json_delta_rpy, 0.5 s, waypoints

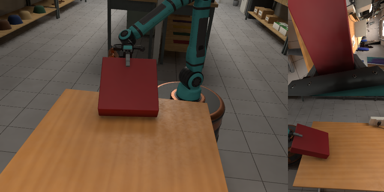R 501 -400 156, 87 15 -47, 46 7 88, 71. Camera 1724 -234 709, -87 -5 -50, -9 99 6

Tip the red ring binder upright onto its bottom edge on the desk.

{"arm": {"position": {"x": 74.5, "y": 12.0, "z": 86.3}, "rotation": {"roll": -4.2, "pitch": 20.2, "yaw": -0.6}, "grip": 0.56}}
